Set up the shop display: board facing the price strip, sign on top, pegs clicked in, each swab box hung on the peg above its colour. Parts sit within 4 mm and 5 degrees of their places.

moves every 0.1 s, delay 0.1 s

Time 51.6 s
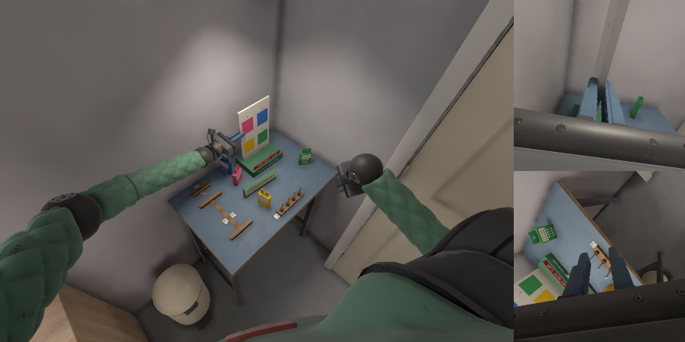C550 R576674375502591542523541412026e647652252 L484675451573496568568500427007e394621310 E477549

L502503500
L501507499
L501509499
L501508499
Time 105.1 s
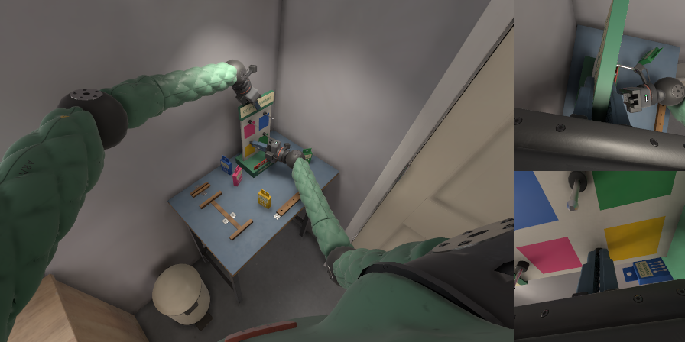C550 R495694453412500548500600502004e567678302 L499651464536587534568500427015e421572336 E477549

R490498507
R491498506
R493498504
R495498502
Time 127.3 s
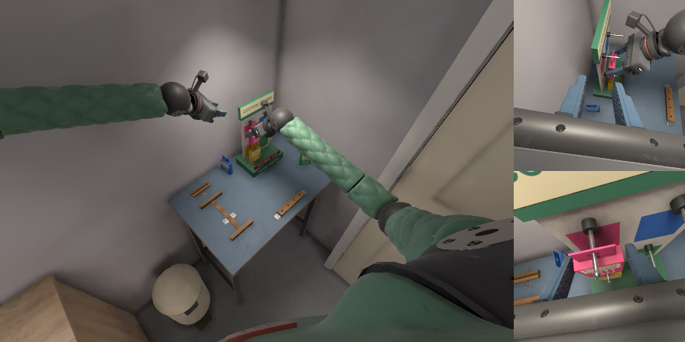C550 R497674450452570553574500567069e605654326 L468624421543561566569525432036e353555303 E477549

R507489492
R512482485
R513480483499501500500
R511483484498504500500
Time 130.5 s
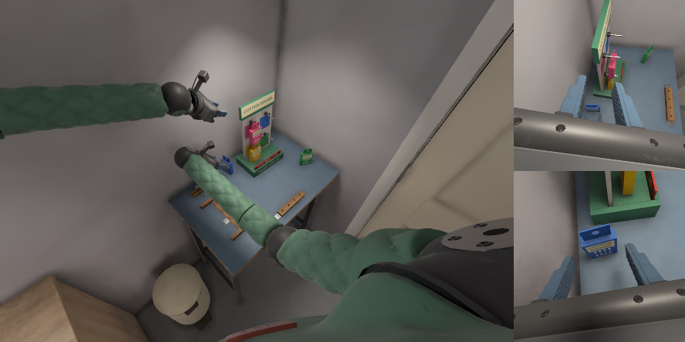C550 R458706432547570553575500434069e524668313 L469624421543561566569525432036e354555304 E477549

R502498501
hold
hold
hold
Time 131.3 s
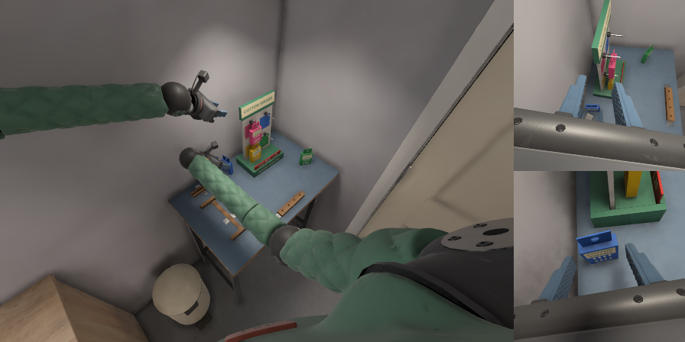C550 R462710435545570555577500437069e526669314 L469624421543561566569525432036e355555304 E477549

R511514512
R510511509500500500500
R505504504
R502500500
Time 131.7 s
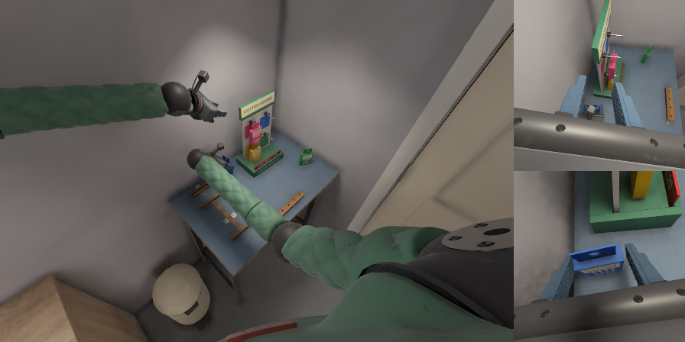C550 R466716440544571555578500437069e528668316 L469624421543561566569525432036e354555303 E477549

hold
R500498499500500500497
hold
hold
R501499500500500500497
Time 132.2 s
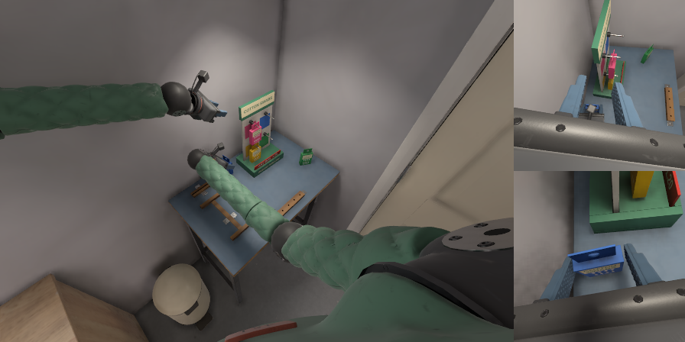C550 R466716440544571555578500437066e528668316 L469624421543561566569525432036e354555304 E477549

hold
R501498499500500500497
hold
R501498499500500500497
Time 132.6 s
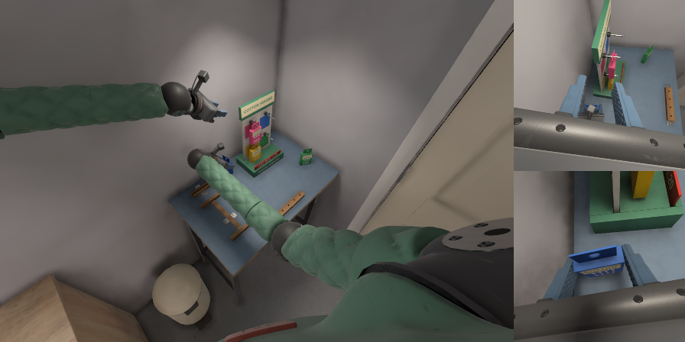C550 R466716440545571555578500437060e528667316 L469624421543561566569525432036e354555303 E477549

hold
R501498499500500500497
hold
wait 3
R501489499500498501500
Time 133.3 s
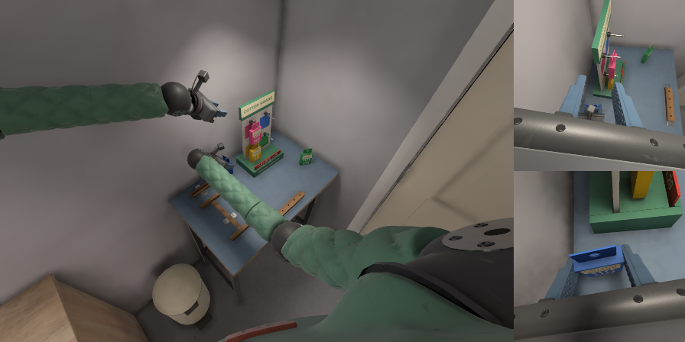C550 R466716440545571555578499437057e528667316 L469624421543561566569525432036e354555304 E477549

R502480498499496501500
R506476495497492501500e514501504
R511476492496488501500
R520477489496485502500
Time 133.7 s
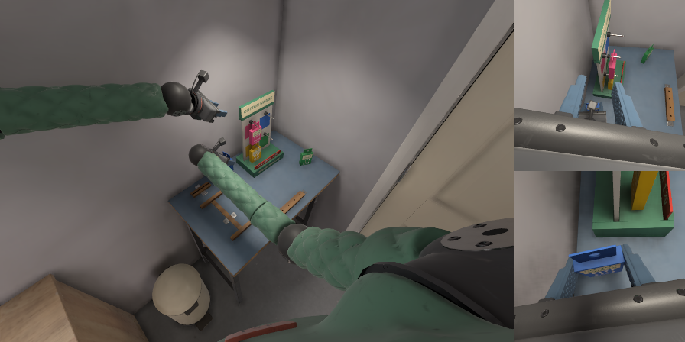C550 R467708439538573557583499445057e533669315 L469624420543561566569525432036e355555303 E477549

R525477487496484502500
R530480487496483501500
R531482489496482501500
R533483491497481501500e550500499
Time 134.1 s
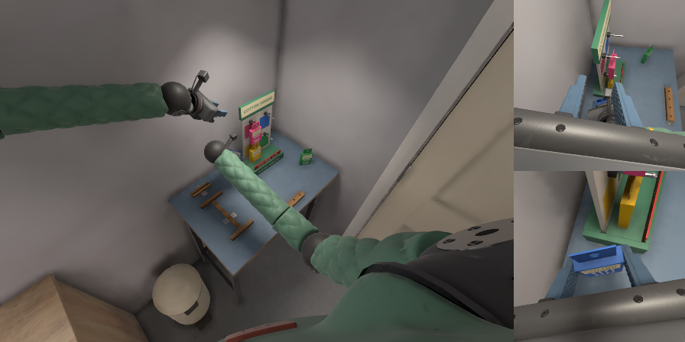C550 R478699434522577559595498468057e550674311 L469624421543561566569525432036e354555304 E477549

R532483494498482502500e549497502
R534483497498482502500
R535483500499482501500
R533483504500482501500
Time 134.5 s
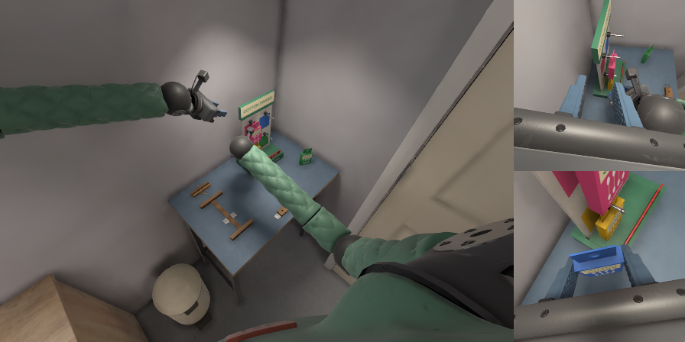C550 R492692432503580560600500495057e574674309 L468624421543561566569525432036e354555304 E477549

R532483507500482501500
R532482511501481502500
R530482514502482502500
R528483517502482502500
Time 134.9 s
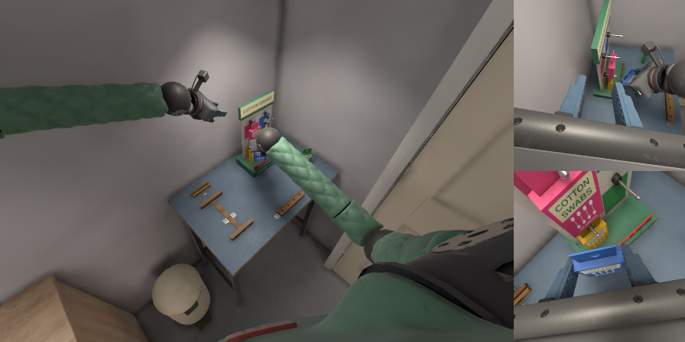C550 R505685436485579560597502522057e595668311 L468624421543561566569525432036e354555304 E477549

R526483520503482501500
R525482524504482501500
R521483525504482502500
R518483527504482502500
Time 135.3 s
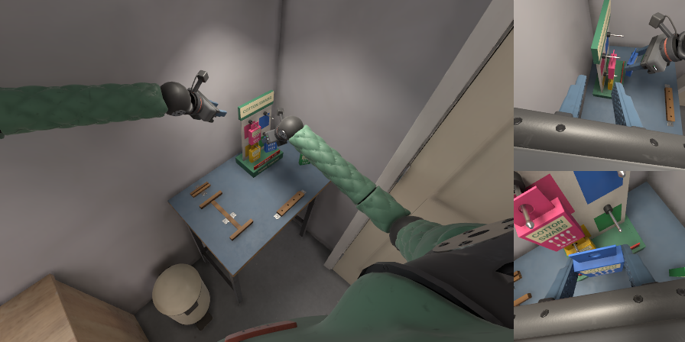C550 R516679446468576557588502548057e612657316 L468624421543561566569525432036e353555304 E477549

R513485526504484502500
R508488521504488502500
R503491515504491502500
R499495506
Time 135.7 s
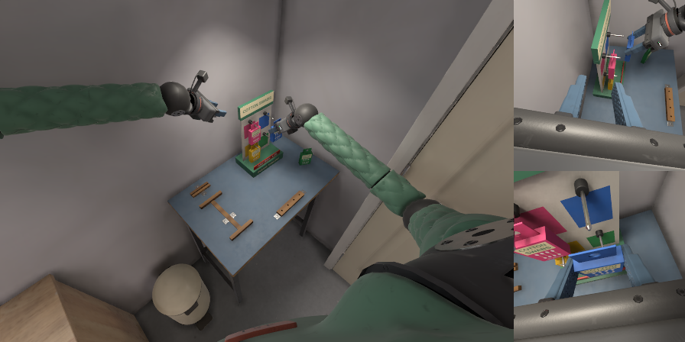C550 R521674456454571552575501566057e620647323 L468624421543561566569525432036e353555303 E477549

hold
hold
hold
hold
hold
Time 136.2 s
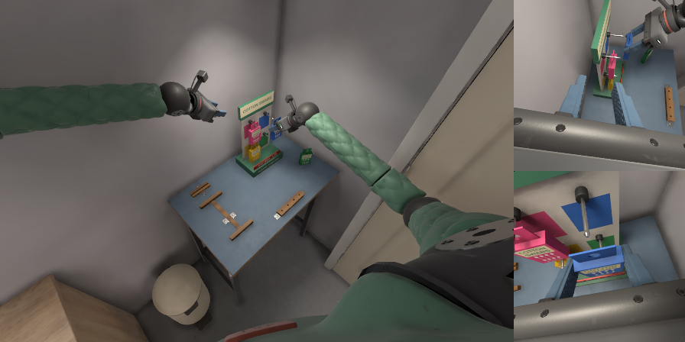C550 R521673458452570552574500567057e620646325 L468624421543561566569525432036e353555303 E477549

R498499498
R497498498
hold
R499498498
hold
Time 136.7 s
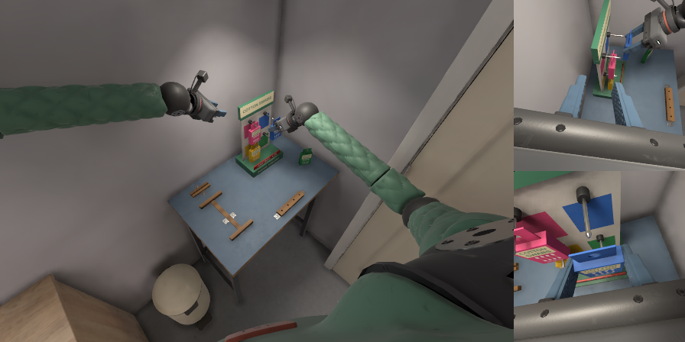C550 R520673457452570552574500567057e619646325 L468624421543561566569525432036e353555303 E477549

hold
R496497502500499499500
R492496505501499499500
R490496507
R491497507
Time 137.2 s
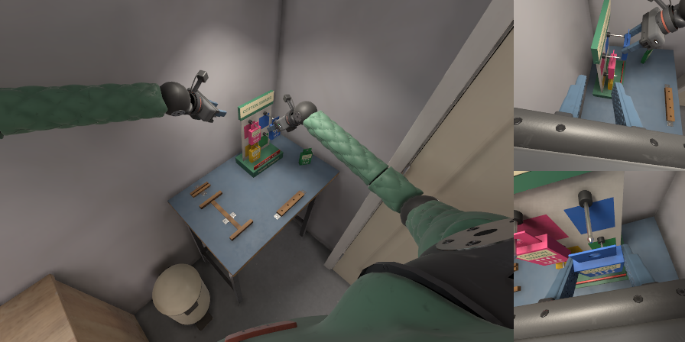C550 R519673459452571552573500568057e618646326 L468624421543561566569525432036e353555303 E477549

R491497509
R490498509
R490498509
R491500507
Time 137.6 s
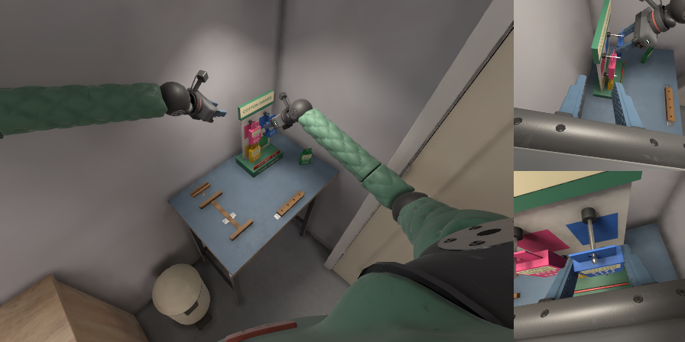C550 R515673463452570552573499568057e613646330 L468624420543561566569525432036e353555303 E477549

R495500504
hold
hold
hold
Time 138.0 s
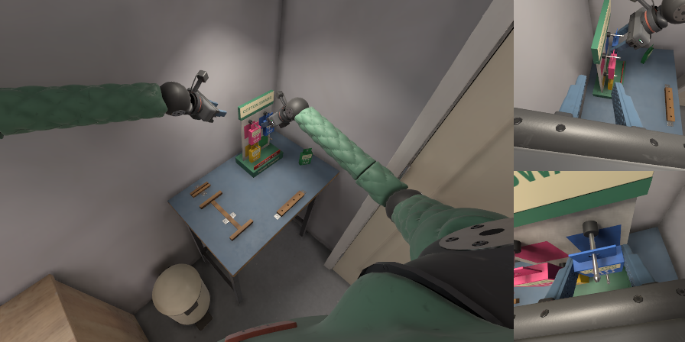C550 R513673465452571552573499568057e610647331 L468624420543561566569525432036e353555303 E477549

hold
R499498498500500500512
hold
hold
hold
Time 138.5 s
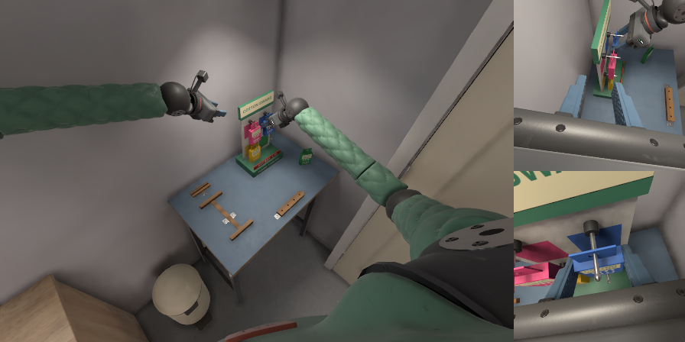C550 R512673465452571552573499568067e610647332 L468624420543561566569525432036e353555303 E477549

R501496498
R506489492
R511482487
R512480485
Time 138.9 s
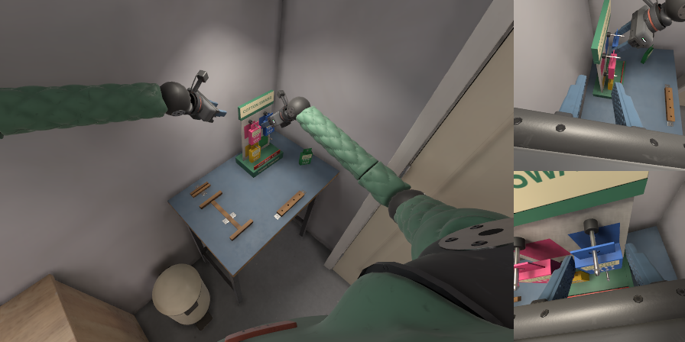C550 R514671463452571552573499568069e612646331 L468624420543561566569525432036e353555303 E477549

R511485486500501500500
R513494488500503500500
R516504489499505500500
R525515487499508499500
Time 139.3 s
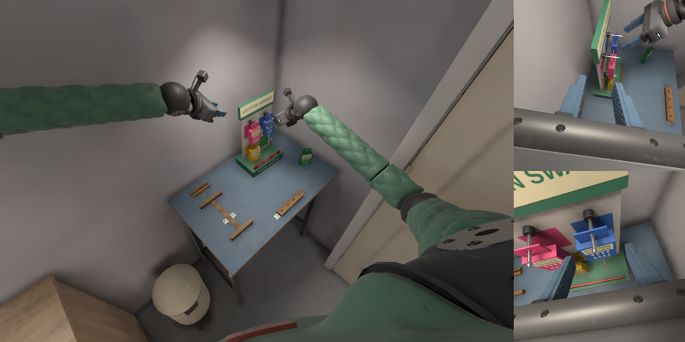C550 R520667459454571554576499566069e619645328 L468624421543561566569525432036e353555303 E477549

R533522486499510499500
R537527484499512500500
R538529483500512500500
R538531483500512500500
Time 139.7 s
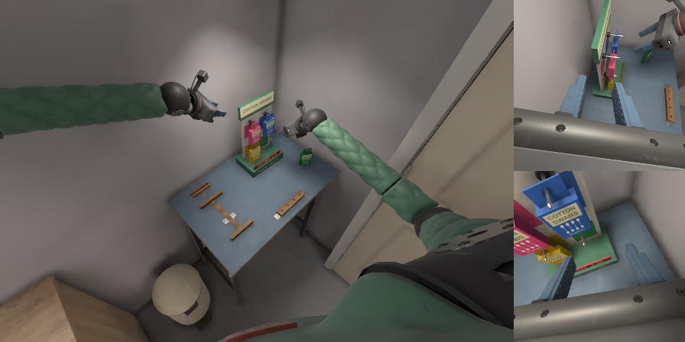C550 R534678453463572559585500553069e626647317 L468624421543561566569525432036e353555303 E477549

R538532485500513500500
R538533486500513500500
R537532487501513500500
R536532488501512500500
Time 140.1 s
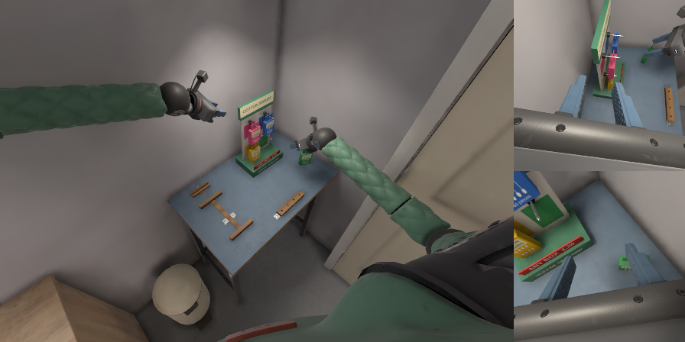C550 R551692447474572565593501536069e630653304 L468624421543561566569525432036e352555303 E477549

R531529490501511500500
R523523495500508500500
R512515498
R505506500501501499500
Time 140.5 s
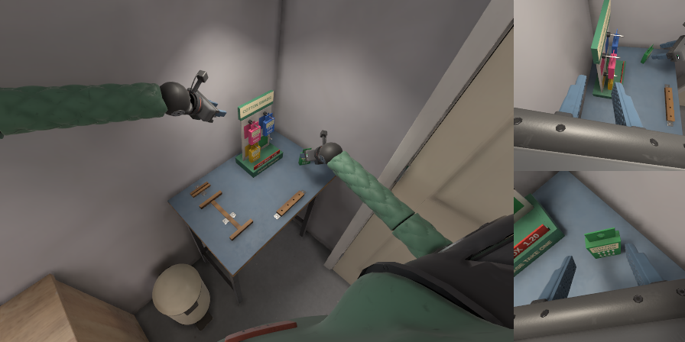C550 R563704445483571568597501523069e629658294 L468624421543561566569525432036e352555304 E477549

R501501499
hold
hold
hold
hold
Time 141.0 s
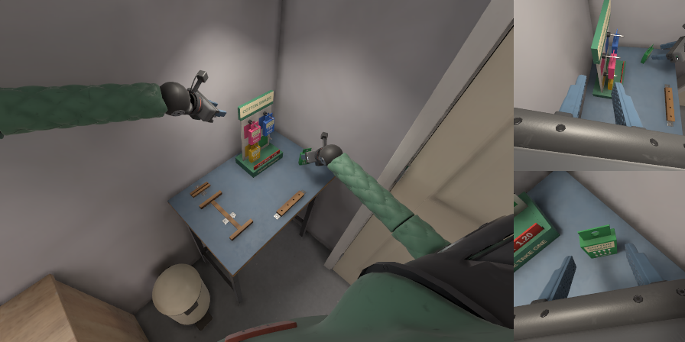C550 R564706445484571569597500523069e629658293 L468624421543561566569525432036e353555304 E477549

R500497499
hold
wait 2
R497504506499501500500
R495511514
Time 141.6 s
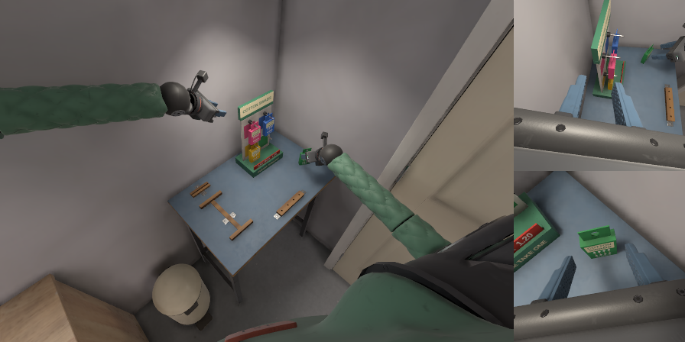C550 R564706445484571569597500523069e629658293 L468624421543561566569525432036e353555304 E477549

R494515518500501500500
R495515517
R496513514
R497510510
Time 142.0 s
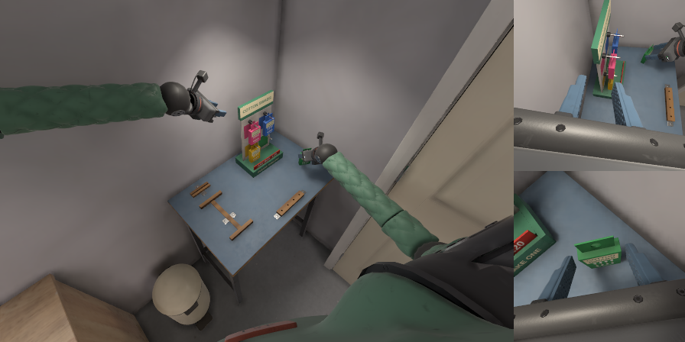C550 R562712452485571568598500522069e622660299 L468624421543561566569525432036e353555304 E477549

R498505505
hold
hold
R499498498500500500497
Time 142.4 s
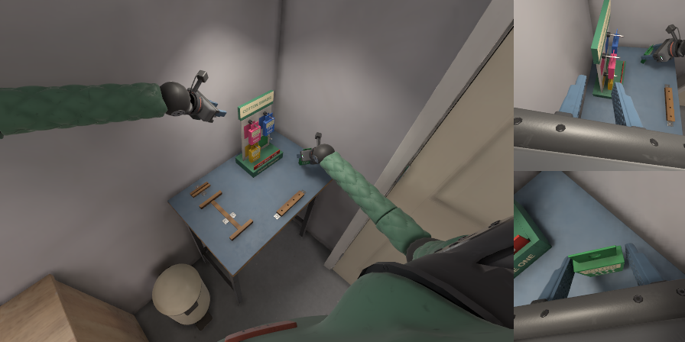C550 R562716455485571568598500522069e620661301 L468624421543561566569525432036e353555303 E477549

R499498499
hold
R500498499500500500497
hold
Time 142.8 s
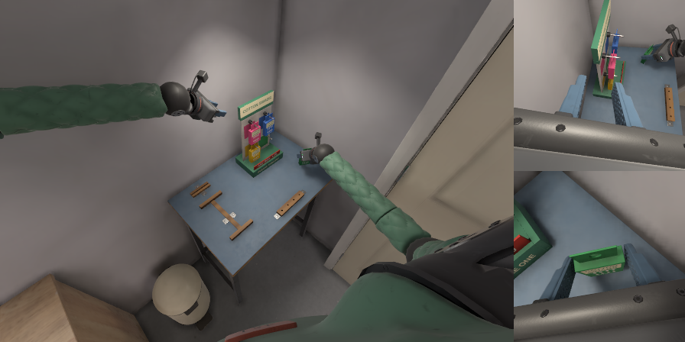C550 R561716455485571568598500522066e619661301 L468624421543561566569525432036e353555304 E477549

R500498498500500500497
hold
R499498499500500500497
hold
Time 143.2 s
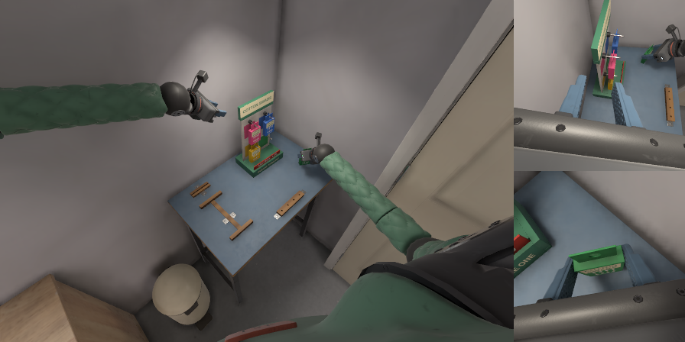C550 R562716455485571568598500522060e620661301 L468624421543561566569525432036e353555303 E477549

R499498499500500500497
hold
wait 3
R499489498501499500500
R498481498501498501500
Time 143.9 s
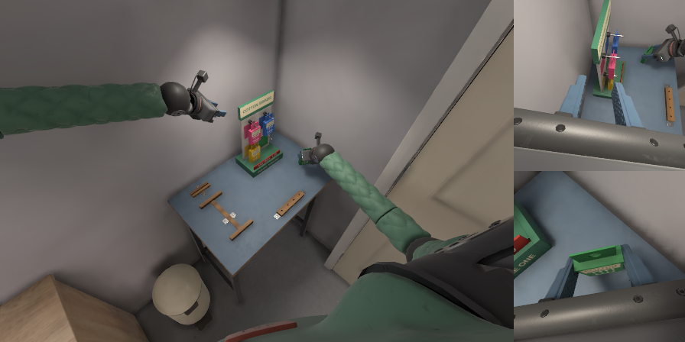C550 R561716455485572568598500522057e619661301 L468624421543561566569525432036e353555303 E477549

R492476498502495502500
R484475497504492502500
R473475496506488503500
R465477496507486504500
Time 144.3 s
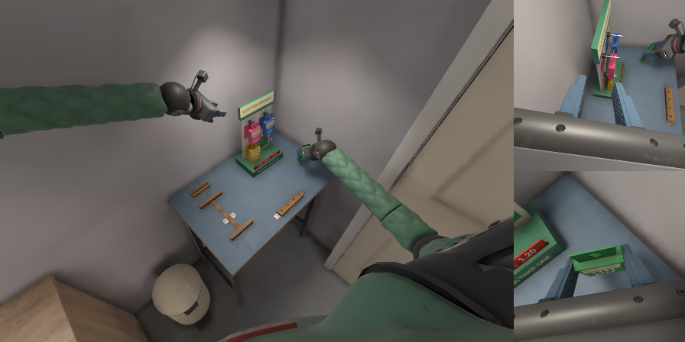C550 R558707455478569569596502529057e624658302 L468624421543561566569525432036e353555303 E477549

R459477496508486504500
R456480497508486504500
R455483499508485505500
R456485501509486505500
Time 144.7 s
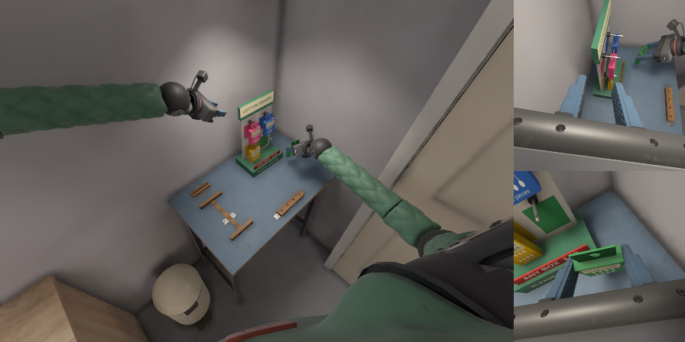C550 R541698454460559570588503548057e626655305 L468624421543561566569525432036e353555303 E477549

R461490504509488504500
R465496505508489504500
R476500505506492503500
R486503504504494502500
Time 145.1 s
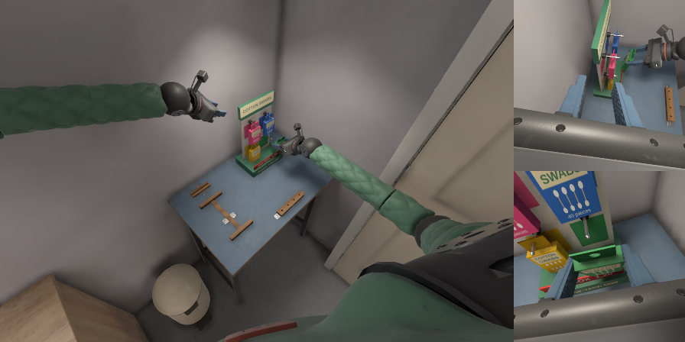C550 R524695456444548567577501564057e625650314 L468624421543561566569525432036e353555303 E477549

hold
R499499499
hold
R499497498
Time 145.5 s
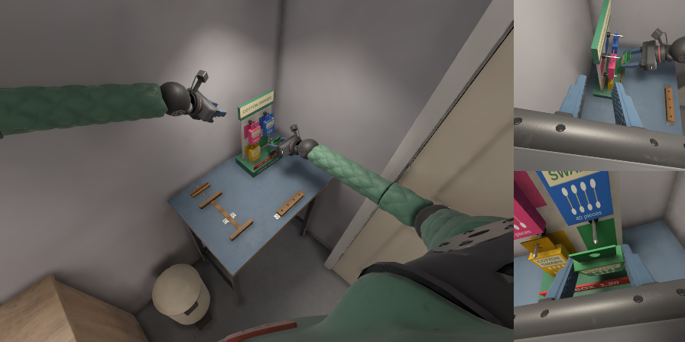C550 R520697457439544566574500568057e626646318 L468624420543561566569525432036e353555303 E477549

hold
hold
R497505500498500498500
R495511502495501495500
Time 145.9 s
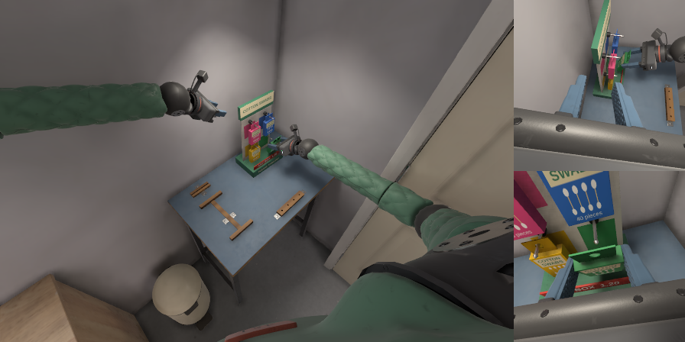C550 R520697457439545566574500568057e626646319 L468624421543561566569525432036e353555303 E477549

R494512504493501493500
R494509504493501493500
R494503504494500494500
R495501502494500495500
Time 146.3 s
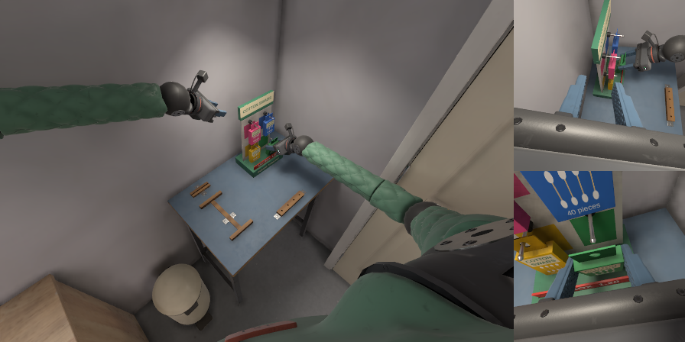C550 R518702460445556562574500567057e620648322 L468624421543561566569525432036e353555303 E477549

R496499503496500496500
R495499503497500497500
R494498504497500497500
R494497504496500496500
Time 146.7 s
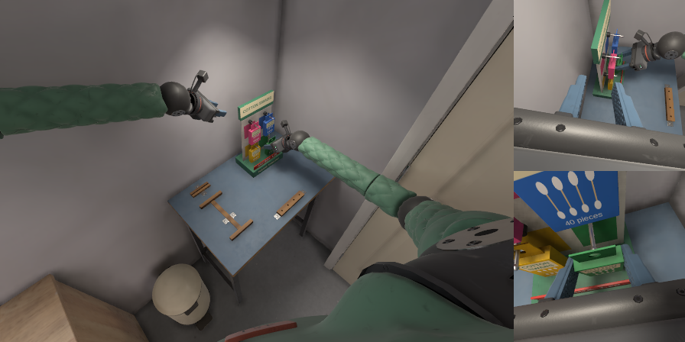C550 R516703462448563558574500567057e617647326 L468624421543561566569525432036e353555303 E477549

R493499504495500495500
R493499505495500495500
R493499505496500497500
R495499505498500498500
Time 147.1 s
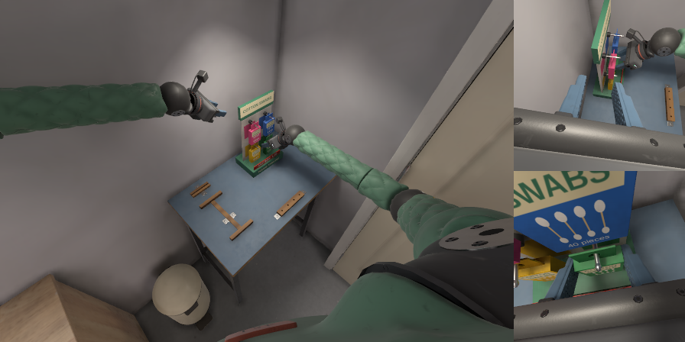C550 R513703464452570553574500567057e613646331 L468624421543561566569525432036e353555303 E477549

R497500502
hold
hold
hold
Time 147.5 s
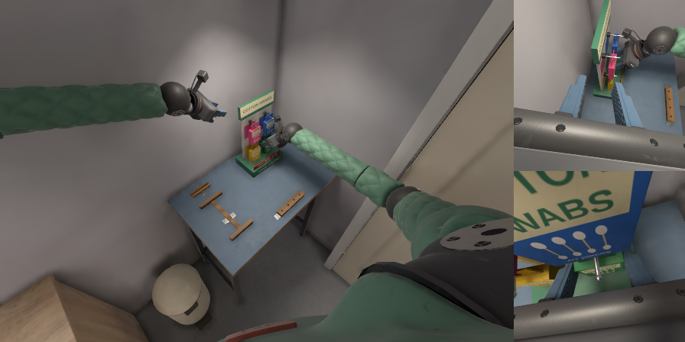C550 R512704465453571552574500567057e610645333 L468624420543561566569525432036e353555303 E477549

R500497498500500500512 L499499498500500500540
L499499498500500500540
L499499498500500500540
L500499498500500500540
